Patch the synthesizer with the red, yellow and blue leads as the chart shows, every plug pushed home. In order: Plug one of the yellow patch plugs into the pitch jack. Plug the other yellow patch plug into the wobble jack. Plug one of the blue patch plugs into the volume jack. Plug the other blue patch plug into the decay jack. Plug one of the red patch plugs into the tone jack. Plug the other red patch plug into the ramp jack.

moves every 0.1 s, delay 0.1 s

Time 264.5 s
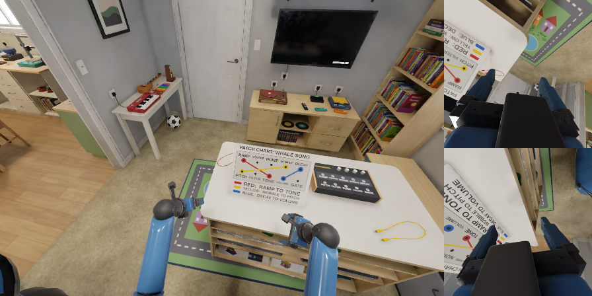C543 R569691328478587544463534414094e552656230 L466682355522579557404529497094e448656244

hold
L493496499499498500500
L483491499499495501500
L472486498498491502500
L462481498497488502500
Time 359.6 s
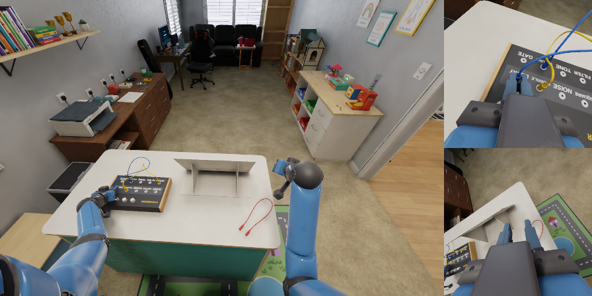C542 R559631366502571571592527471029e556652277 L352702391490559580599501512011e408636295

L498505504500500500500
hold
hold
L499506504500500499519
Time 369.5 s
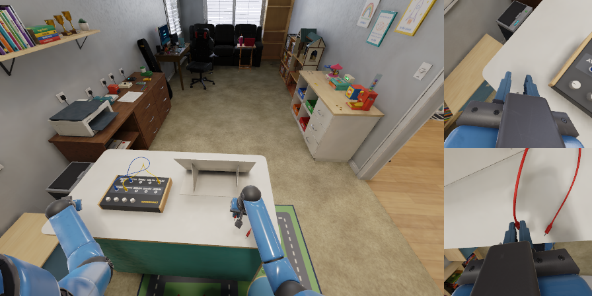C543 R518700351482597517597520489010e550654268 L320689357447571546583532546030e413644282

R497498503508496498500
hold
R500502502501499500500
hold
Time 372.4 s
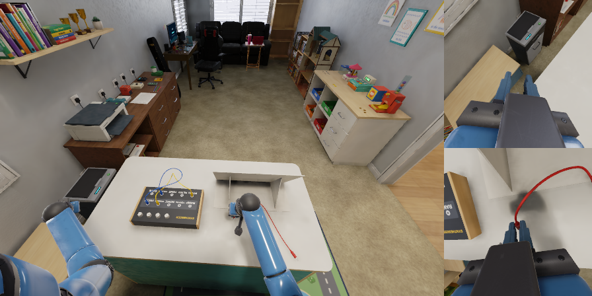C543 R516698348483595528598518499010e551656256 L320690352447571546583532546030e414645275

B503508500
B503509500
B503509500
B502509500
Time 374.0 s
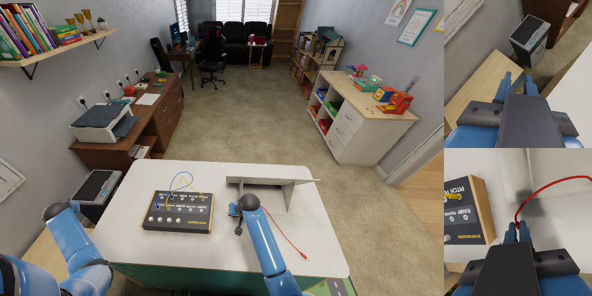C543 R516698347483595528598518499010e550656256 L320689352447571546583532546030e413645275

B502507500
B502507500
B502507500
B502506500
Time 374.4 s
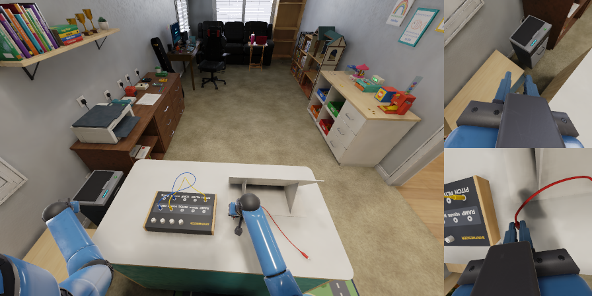C543 R516698347483595528598518499010e550656256 L320690352447571546583532546030e413645275

B501505500
B501504500
B501503500
hold
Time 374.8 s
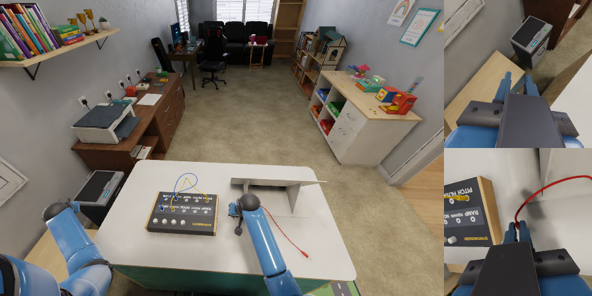C543 R516698347483595528598518499010e551656256 L320690352447571546583532546030e413645275

B501501500
hold
hold
hold
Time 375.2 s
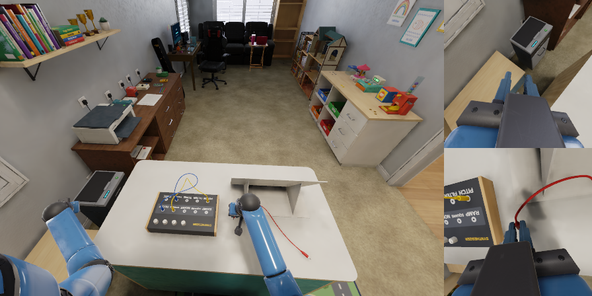C543 R516698347483595528598518499010e550656256 L320689352447571546583532546030e413645275

hold
hold
hold
hold
hold
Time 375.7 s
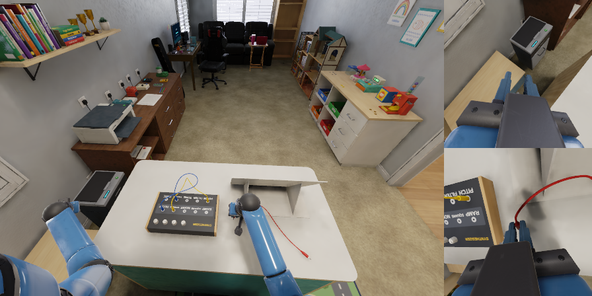C543 R516698347483595528598518499010e550656256 L320689352447571546583532546030e413645275

hold
hold
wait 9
R491493501503498500500
R480484502506496500500
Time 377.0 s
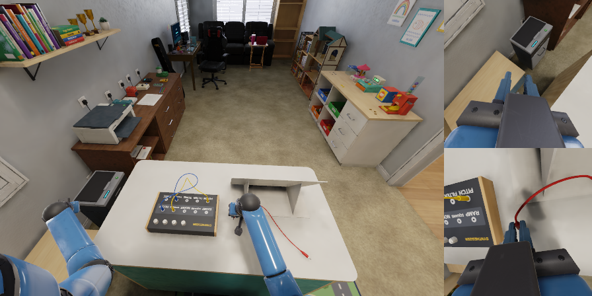C543 R516698347483594528598518499010e550656256 L320689352447571546583532546030e413645275

R470476503508494500500
R463471505510492500500
R460469506512492500500
R458471507513492501500
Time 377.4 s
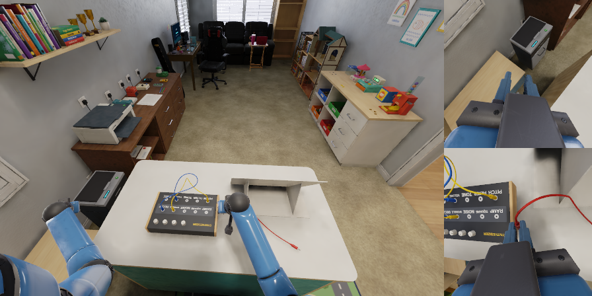C543 R502686349480590539598517511010e548655257 L320689352447571546583532546030e413645275

R456477512514492501500
R455483517514492500500
R455491521515492500500
R455498523515492500500
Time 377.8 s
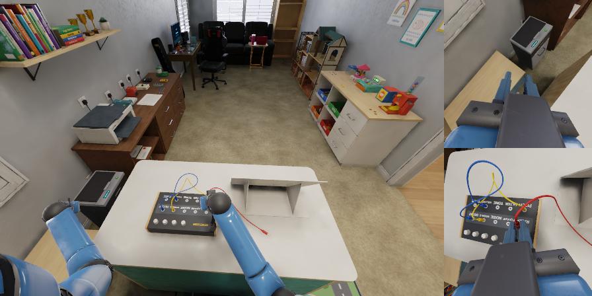C543 R482676356474580554596513526010e542654260 L320689352447571546583532546030e413645275

R455506524515492500500
R457512524515492500500
R462521522514493500500
R468528519513493499500
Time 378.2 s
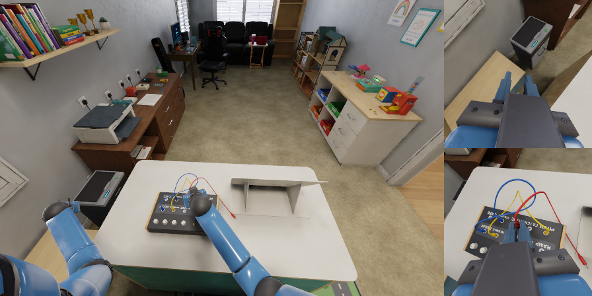C543 R462679366467566567592505540010e534651265 L320690352447571546583532546030e413645275

R481529512508495499500
R494524504503498500500
R501515500
hold
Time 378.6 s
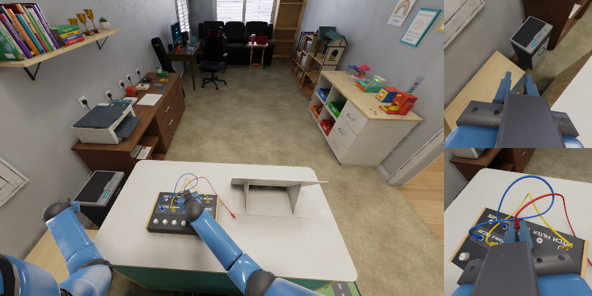C543 R455690370464560572589500545010e530648269 L320690352447571546583532546030e413645275

hold
hold
hold
hold
hold
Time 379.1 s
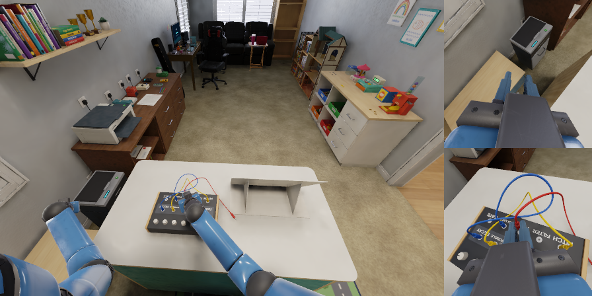C543 R455690370464560572589500545010e529648269 L320689352447571546583532546030e413645275

R500500499
hold
hold
hold
hold
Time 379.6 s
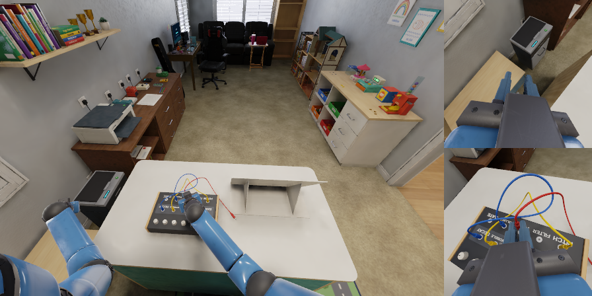C543 R455690370464560572589500545010e530648269 L320689352447571546583532546030e413645275

R500503500
R499512500
R499520499
R499519499
R499514500
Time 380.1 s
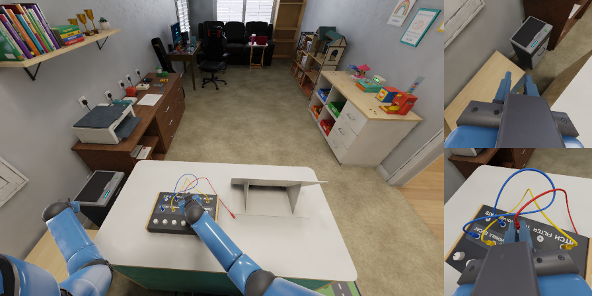C543 R455695370464560572589500545010e529648269 L320689352447571546583532546030e413645275

R500509500
R500507500
R500507500
R500508499
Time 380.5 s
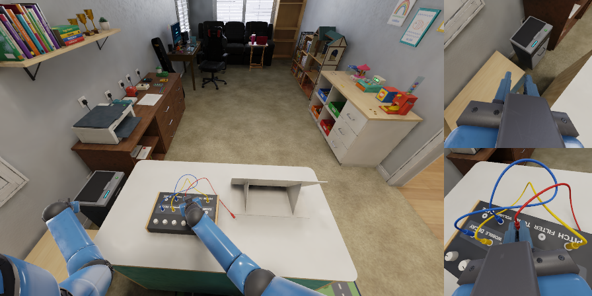C543 R455699370464560572589500545010e528647270 L320690352447571546583532546030e413645275

hold
hold
hold
R500509499
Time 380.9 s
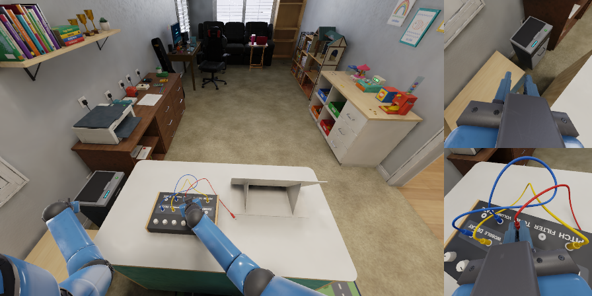C543 R455700370464559572589500545010e528647270 L320689352447571546583532546030e413645275

R500514499
R500514500497500499500
R500515499495500498500
R500515500494500497500
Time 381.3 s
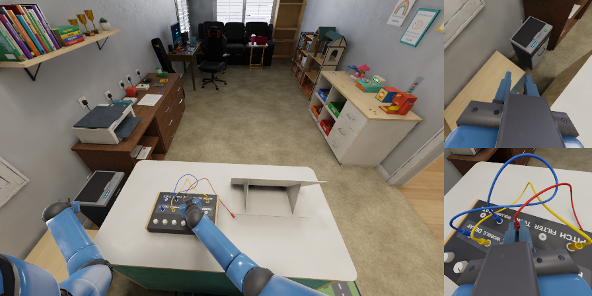C543 R454701371464559572589500545010e527647272 L320689353447571546583532546030e413645276

R500510500493500497500
R500506499495500498500
R501502499498500499500
R500501499
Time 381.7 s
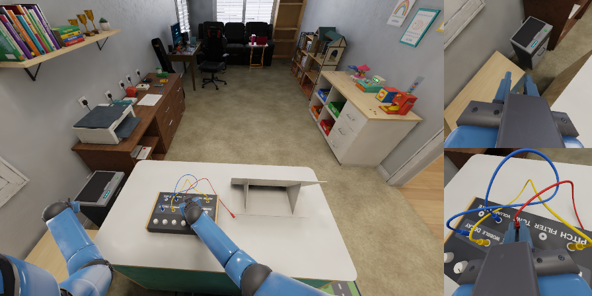C543 R454702371466564569590500545010e526646273 L320689353447571546583532546030e413645275

R500501499500500500500
hold
hold
R500501499499500500520
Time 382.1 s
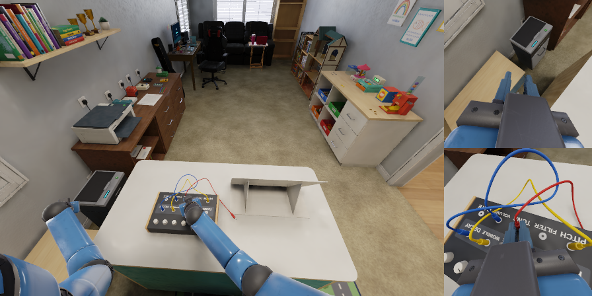C543 R455702370466564569590500544010e527646272 L320689352447571546583532546030e413645275

hold
hold
hold
hold
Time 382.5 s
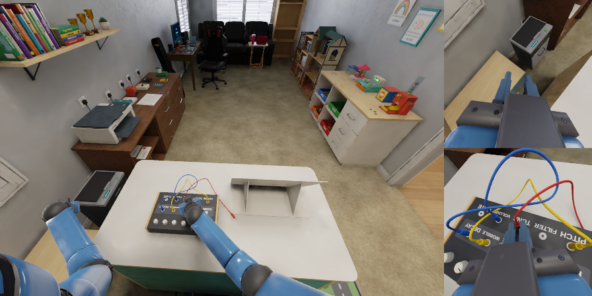C543 R455702370466564569590500544010e527646272 L320690352447571546583532546030e413645275

hold
hold
hold
R505496490
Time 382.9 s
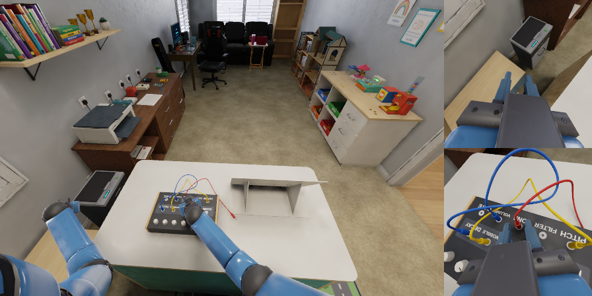C543 R455702370466564568590500545030e527646272 L320689352447571546583532546030e413645275

R511490478
R515481467
R518474461498500500500
R525479458496499499500
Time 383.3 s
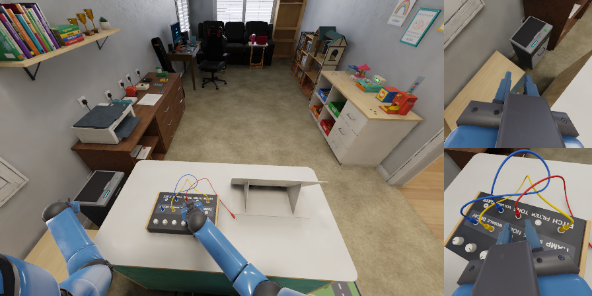C543 R460696359466565568590500545030e533651263 L320690352447571546583532546030e413645275

R532488460494498497500
R541499471493497496500
R549506483492496496500
R554510495492495495500
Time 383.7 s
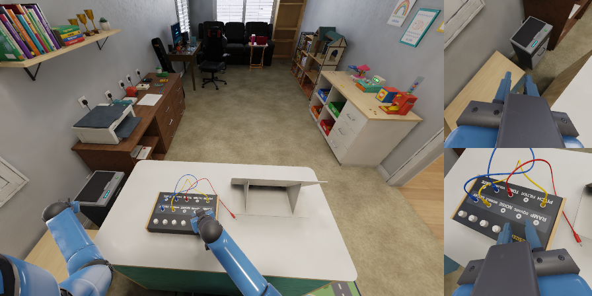C543 R476691344466572560588501548030e546656250 L320689352447571546583532546030e413645275

R554511505493494495500
R554514509493494495500
R553516511493495495500
R551520511494495495500
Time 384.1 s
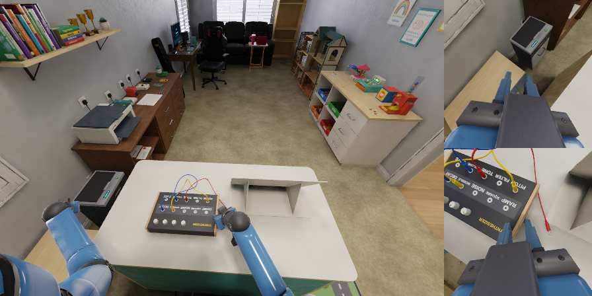C543 R499696346467581549583501555030e553657246 L320689352447571546583532546030e413645275

R547523511495495495500
R537520509496496496500
R525514506497497497500
R513508503
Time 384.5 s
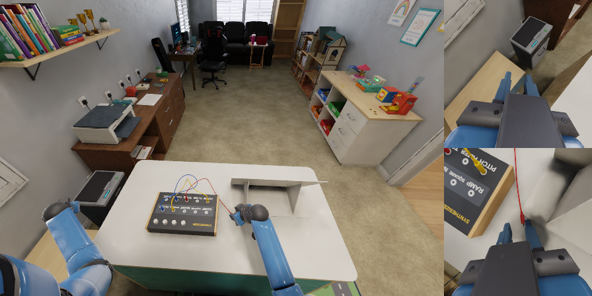C543 R518704350468586540579500561030e554657248 L320689352447571546583532546030e413645275

hold
hold
R499500500500500500500
R500501500
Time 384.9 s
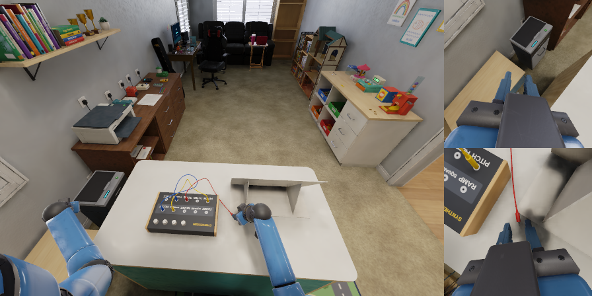C543 R520705351469587539579500562030e554657249 L320690352447571546583532546030e413645275

hold
R499503501
R494514506
R490525511500499500500
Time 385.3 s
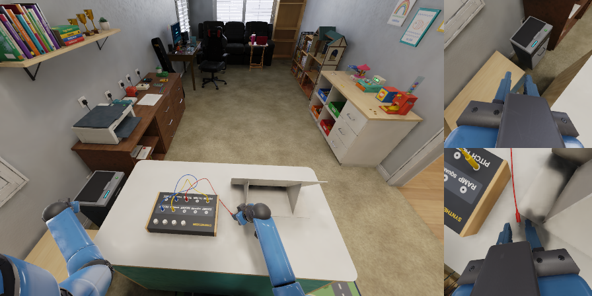C543 R519706352469586539579500562030e554657250 L320689352447571546583532546030e413645275

R490526511
R492522509
R496514505
R499507502
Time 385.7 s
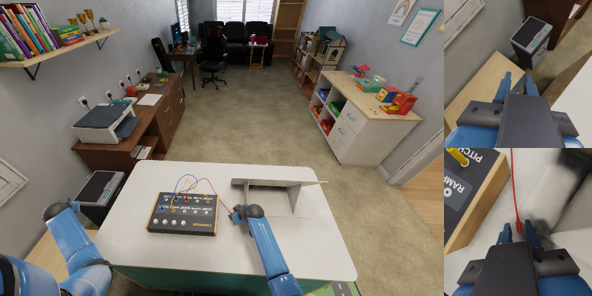C543 R516716356469587539578500563030e552656255 L320690352447571546583532546030e413645275

R500503500
hold
hold
hold
R500501500500500500470
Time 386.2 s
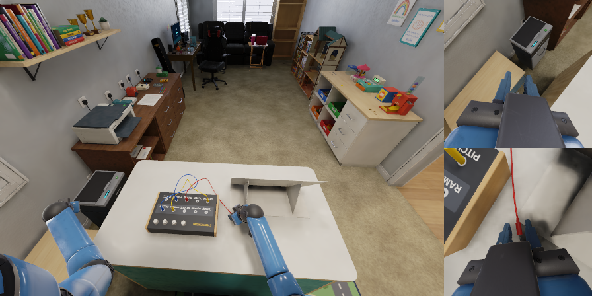C543 R515717356469587539578500563030e552656257 L320689352447571546583532546030e413645275

hold
hold
hold
hold
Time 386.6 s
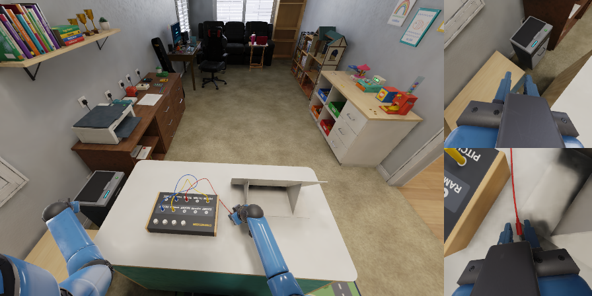C543 R515717356469587539578500563020e552656256 L320690352447571546583532546030e413645275

hold
hold
hold
R501500494500499500500
R502498487500498500500
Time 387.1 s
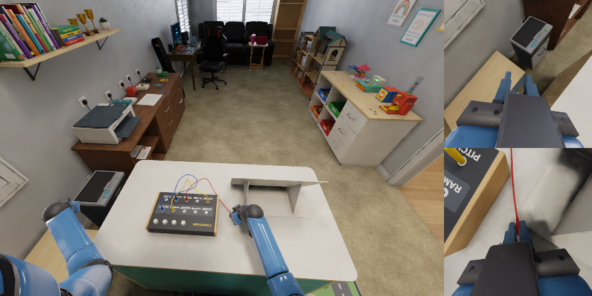C543 R515717356468587539578500563011e552656256 L320690352447571546583532546030e413645275

R505498477500495500500
R506499468500493500500
R507501465500493500500
R506503466500493500500
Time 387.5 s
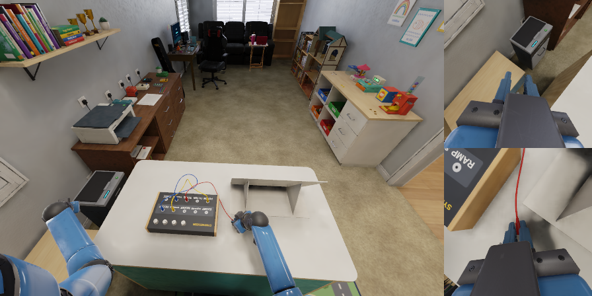C543 R517716345466587536573500569011e554657247 L320690352447571546583532546030e413645275

R505504475500494500500
R503504485
R501503493500499500500
hold
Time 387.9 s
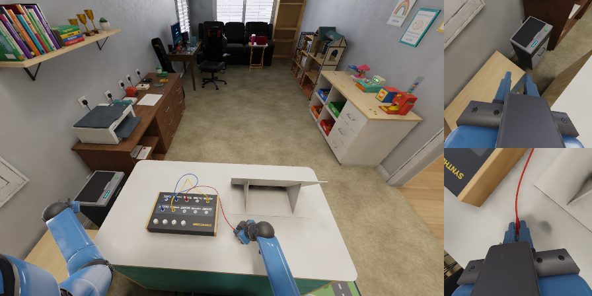C543 R519717335463587534568500573011e556657238 L320689352447571546583532546030e413645275

hold
hold
R500501500500500500519
hold
hold
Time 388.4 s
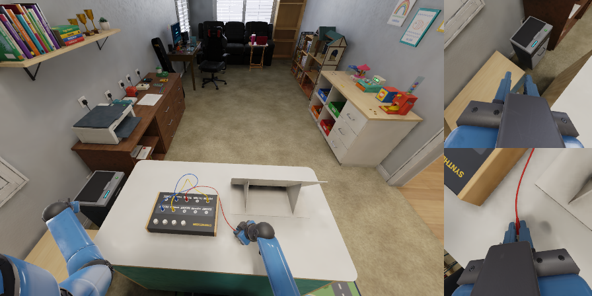C543 R519717335463587534568500574011e556657237 L320689352447571546583532546030e413645275

hold
hold
hold
hold
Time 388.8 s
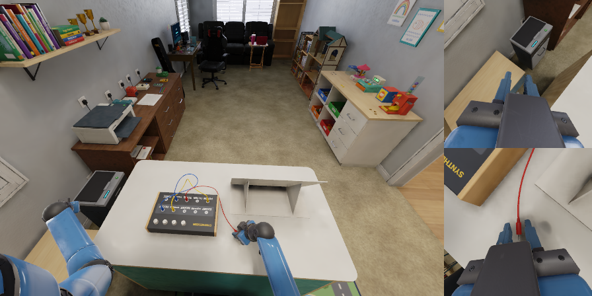C543 R519717335463587534568500574030e556657237 L320690352447571546583532546030e413645275

hold
R500490500499500499500
R500481500498499498500
R498483502494499494500
R496490504490500490500
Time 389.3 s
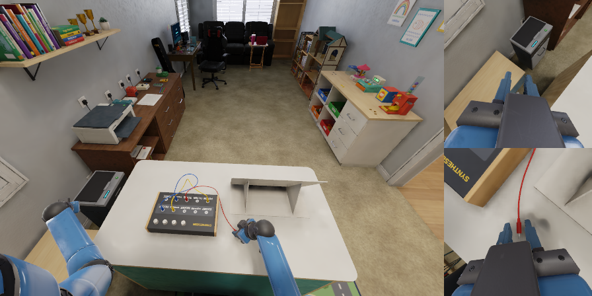C543 R519714335464587533568500574030e556657237 L320689352447571546583532546030e413645275

R494494506489500488500
R495497505489500487500
R495497504489501487500
R495497503489501486500
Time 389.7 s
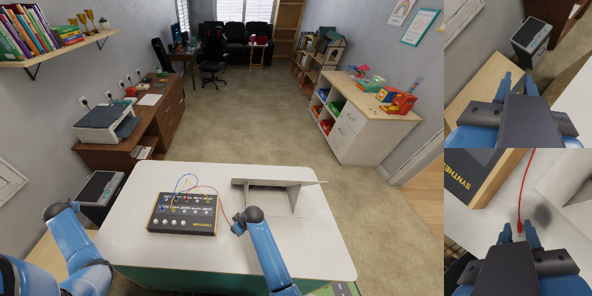C543 R517709337480596518567500574030e553657250 L320690352447571546583532546030e413645275

R495497503489500486500
R495497504489501487500
R495497504489501487500
R496497503489501487500
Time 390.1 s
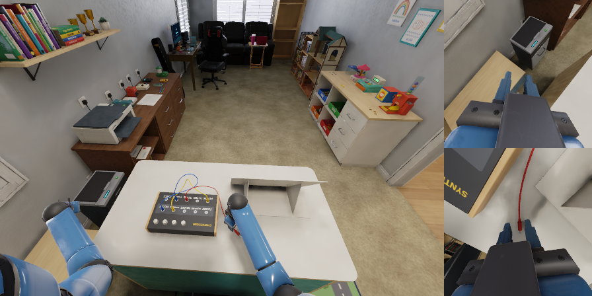C543 R515708338501600502568498573030e545653264 L320689352447571546583532546030e413645275

R496497503489501487500
R495496503489501487500
R496496503489501487500
R497497503489502487500
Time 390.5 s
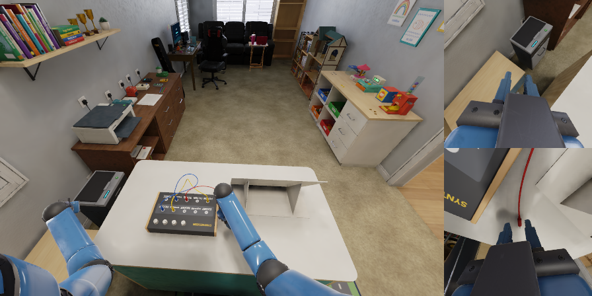C543 R513706340521597485569496572030e537647277 L320690352447571546583532546030e413645275

R499497503488503488500
R500496503487503491500
R501497502489502494500
R502499501493502496500
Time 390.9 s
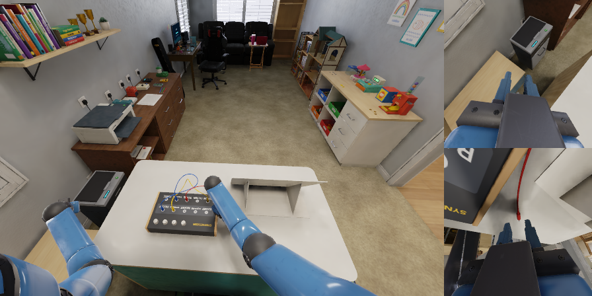C543 R512704341537587466571497570030e528635292 L320690352447571546583532546030e413645275

R502501500496501498500
R501501500
hold
hold
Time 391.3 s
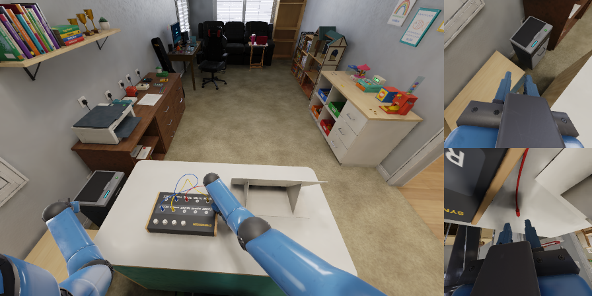C543 R513703341539583459572500570030e525628298 L320690352447571546583532546030e413645275

hold
hold
R507515494500504500500
R514527487500507500500
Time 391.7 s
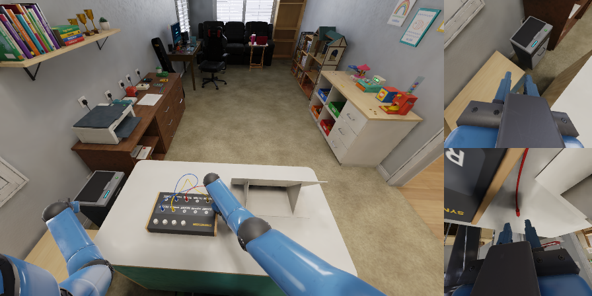C543 R513704341539583459572500569030e525629298 L320690352447571546583532546030e413645275

R515530485
R512527488
R507518493
R502510497
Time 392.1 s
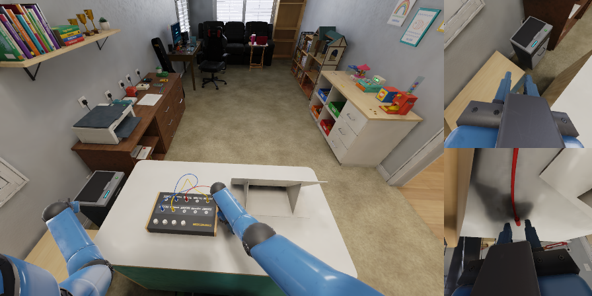C543 R519716335537583457576500565030e528632296 L320689352447571546583532546030e413645275

R500505500
hold
hold
hold
R500501500501500500470
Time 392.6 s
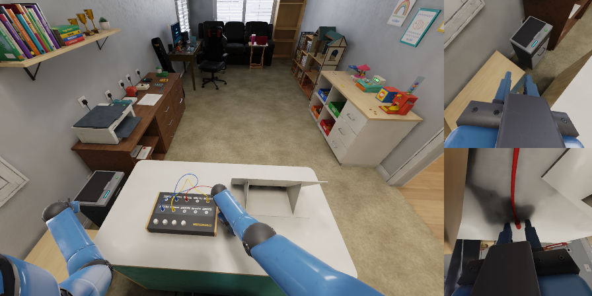C543 R520717335537583457576500565030e529632296 L320690352447571546583532546030e413645275

hold
hold
hold
hold
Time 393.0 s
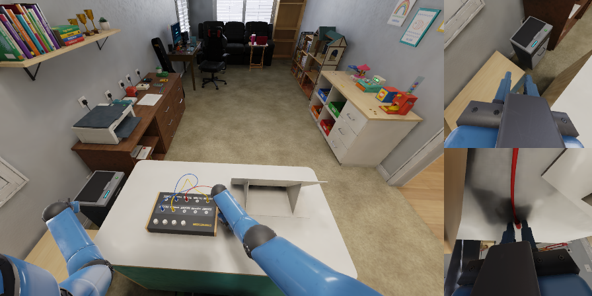C543 R519717335537583458576499565011e529633295 L320689352447571546583532546030e413645275

hold
hold
hold
R500505500
R500507500
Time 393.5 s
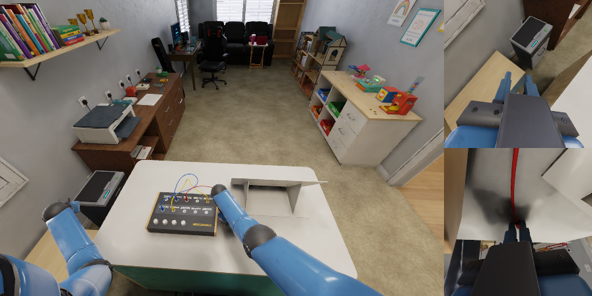C543 R519717335537583458576499565011e529633295 L320689352447571546583532546030e413645275

R500508500
R500508500500500501500
hold
hold
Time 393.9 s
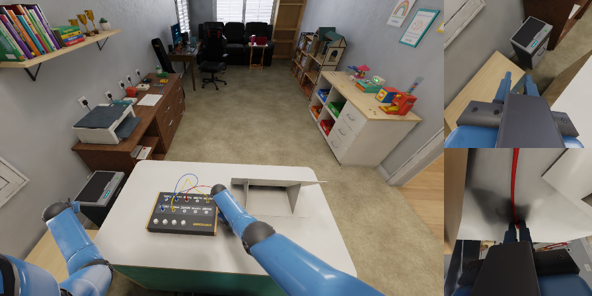C543 R519717335537583458576499565011e528632297 L320689353447571546583532546030e413645276

R498497500501500501500
R495486500503498501500
R490481502508496503500
R485482502512495507500
